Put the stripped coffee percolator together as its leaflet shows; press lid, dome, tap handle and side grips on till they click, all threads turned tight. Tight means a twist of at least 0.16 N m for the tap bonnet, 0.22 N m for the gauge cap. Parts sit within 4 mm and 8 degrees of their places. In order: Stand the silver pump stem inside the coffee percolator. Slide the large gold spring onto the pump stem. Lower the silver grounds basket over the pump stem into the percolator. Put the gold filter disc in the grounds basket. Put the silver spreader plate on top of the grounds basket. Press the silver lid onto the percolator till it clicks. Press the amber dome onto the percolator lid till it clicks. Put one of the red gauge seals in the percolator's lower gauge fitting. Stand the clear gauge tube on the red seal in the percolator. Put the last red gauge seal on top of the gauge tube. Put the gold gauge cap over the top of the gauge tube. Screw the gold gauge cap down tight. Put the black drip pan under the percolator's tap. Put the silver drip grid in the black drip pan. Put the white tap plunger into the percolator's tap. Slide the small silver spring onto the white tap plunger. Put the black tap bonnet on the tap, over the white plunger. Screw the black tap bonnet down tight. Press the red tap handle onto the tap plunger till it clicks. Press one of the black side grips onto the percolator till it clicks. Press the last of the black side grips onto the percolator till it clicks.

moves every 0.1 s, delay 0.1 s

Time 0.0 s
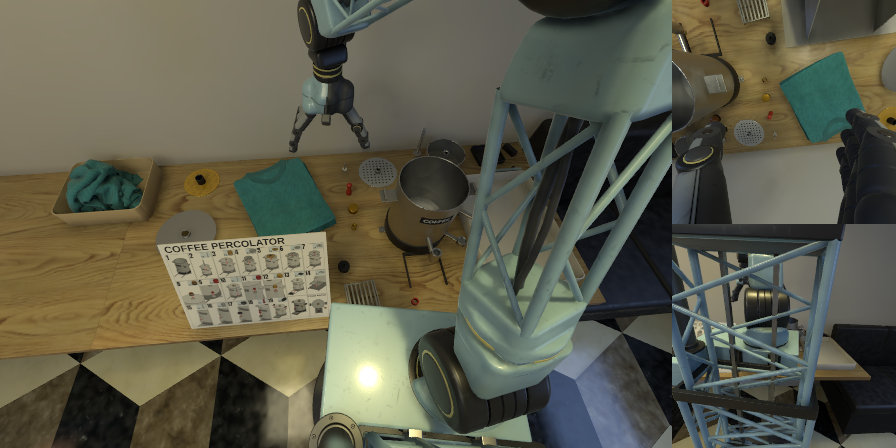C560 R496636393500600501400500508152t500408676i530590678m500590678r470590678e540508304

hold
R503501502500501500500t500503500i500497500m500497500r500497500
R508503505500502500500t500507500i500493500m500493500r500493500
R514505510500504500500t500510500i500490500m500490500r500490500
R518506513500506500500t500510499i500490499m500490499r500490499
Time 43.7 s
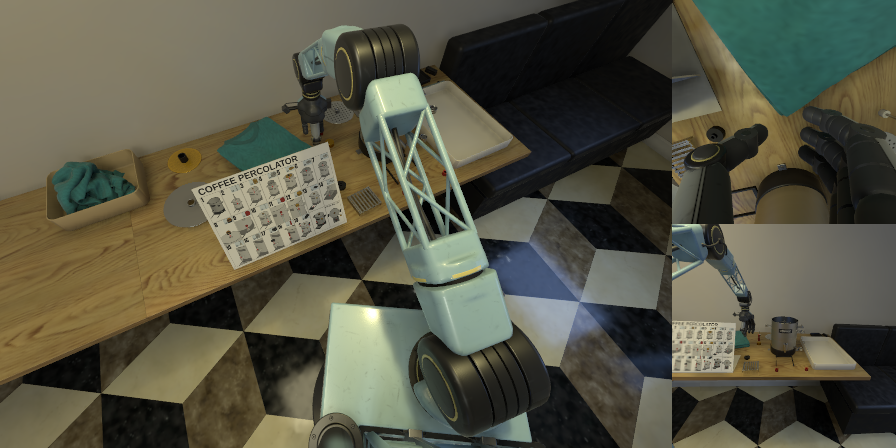C560 R480698464499600505483495598043t500466675i530533678m500533678r470533678e516573367

R500499499 B506500506
B517500517
B530501531
R498502501 B542502542
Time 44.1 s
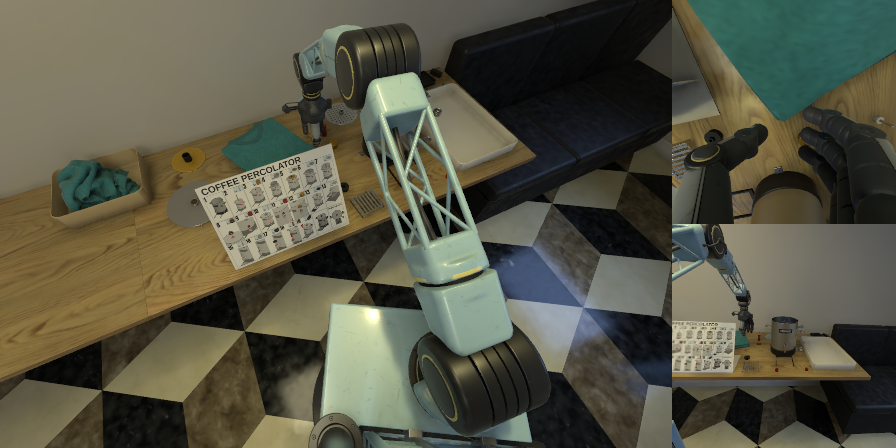C560 R480698464499600505483495598043t500466675i530533678m500533678r470533678e518573366

R497501500 B551502552
R498500500 B559503559
B565504565
R498500499 B569504569
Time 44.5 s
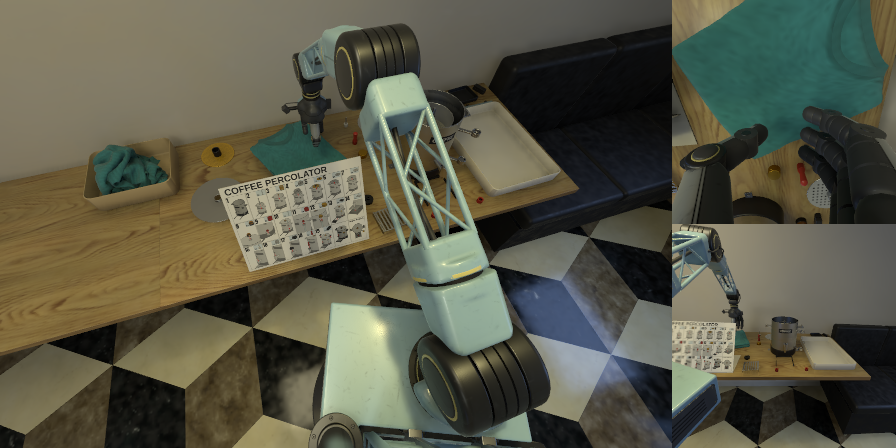C560 R479698464498600505483495598043t500466675i530533678m500533678r470533678e519573364

R499500500 B570504569
B568504568
B564504565
B557503558
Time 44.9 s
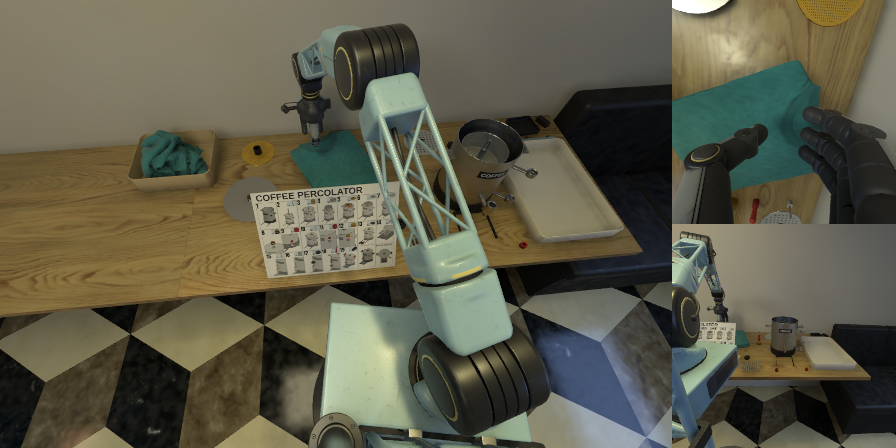C560 R479698464499600504483495598043t500466675i530533678m500533678r470533678e519573364

B549503548
B538502537
R501499499 B526501526
R503499500 B513501512
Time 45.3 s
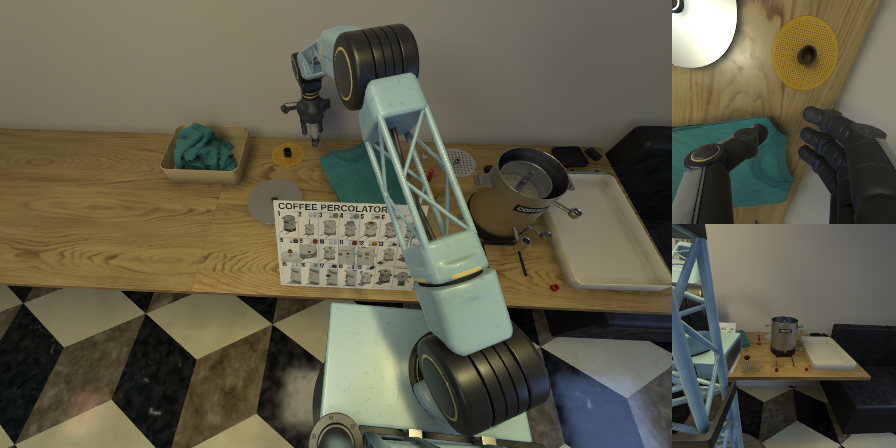C560 R479699464499600504483496598043t500466675i530533678m500533678r470533678e517573365

R504499500
hold
hold
hold
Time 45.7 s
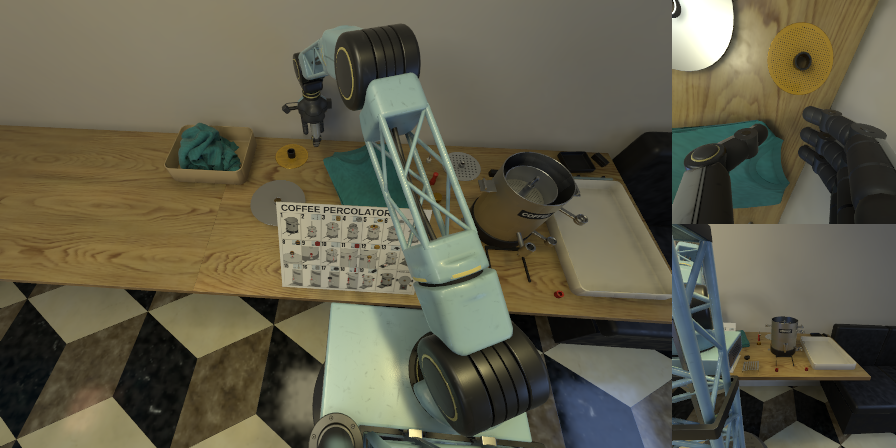C560 R480698464499600504483495598043t500466675i530533678m500533678r470533678e516573367

hold
hold
R485507502500498500500 B500500500
R467514505500497500500
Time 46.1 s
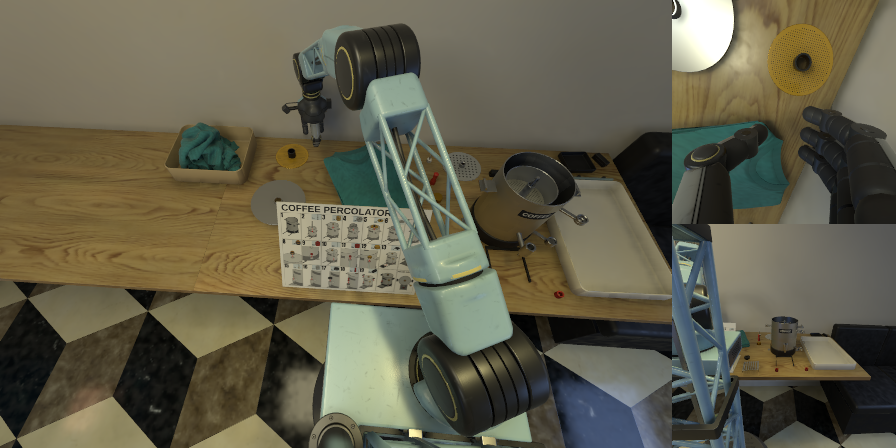C560 R480698464499600505483495598043t500466675i530533678m500533678r470533678e517573367

R449523507499494500500
R442527508500492499500
R451529506500493499500
R466528504500496500500
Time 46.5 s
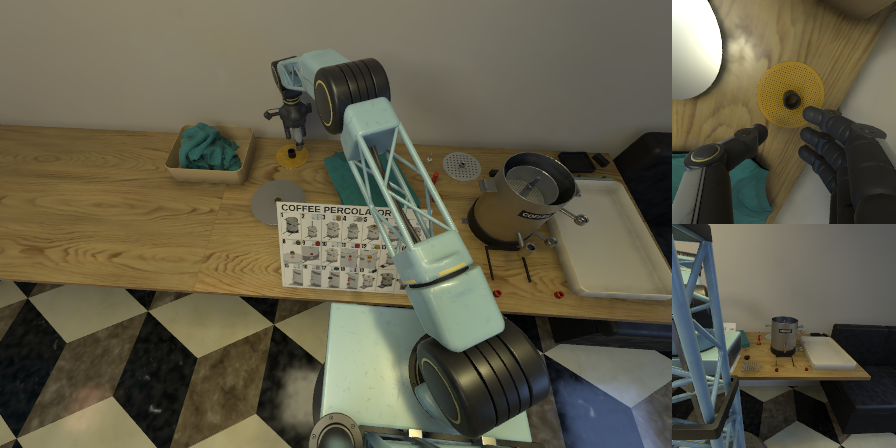C560 R459708467499600503474496596043t500466675i530533678m500533678r470533678e507588369

R485518503
R496507501
hold
hold
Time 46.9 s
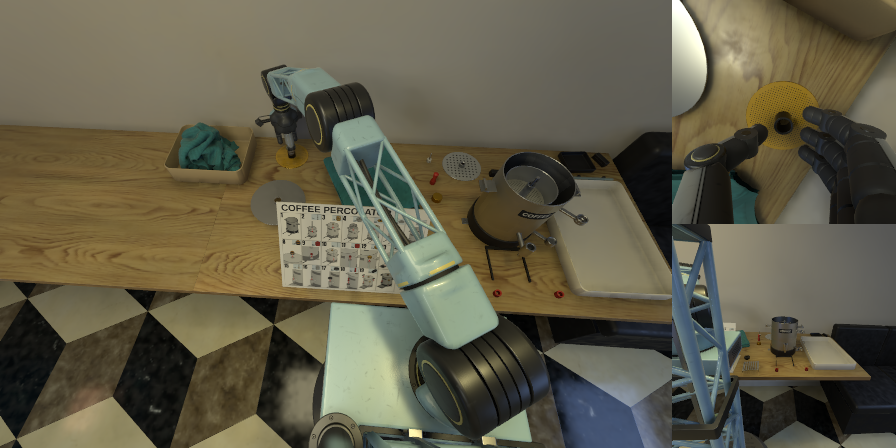C560 R453714468499600503472497596043t500466675i530533678m500533678r470533678e502601370

R503511501
R504520502t500501500i500499500m500499500r500499500
R504525501t500504500i500495500m500496500r500495500
R502520501t500502500i500499500m500499500r500499500
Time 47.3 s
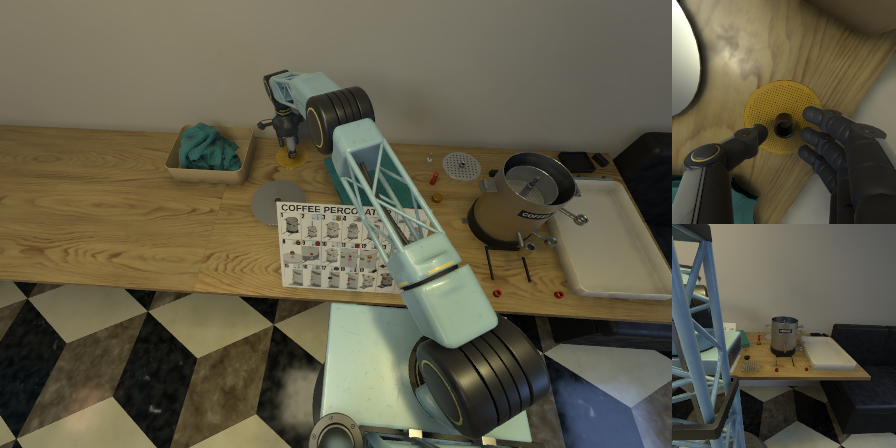C560 R454719468499600503472497596042t500466675i530532678m500532678r470532678e502603371

R501512500t500500501
R500505500t500501500i500498500m500498500r500498500
Rt500502500i500498500m500499500r500498500
Rt500501500i500499500r500499500
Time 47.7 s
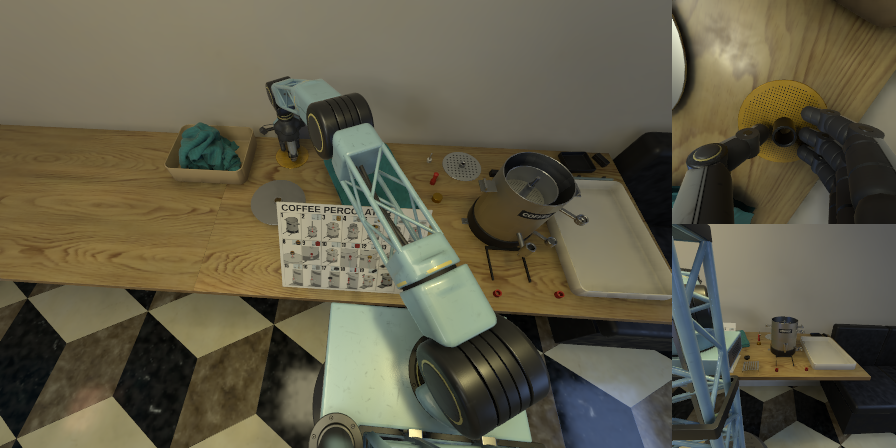C560 R454724468499600503472497596039t500468676i530530678m500530678r470530678e502607371

Rt500504500i500497500m500497500r500497500
Rt500505500i500495500m500494500r500494500
Rm500490500r500495500
Rt500505500i500495500m500496500r500495500
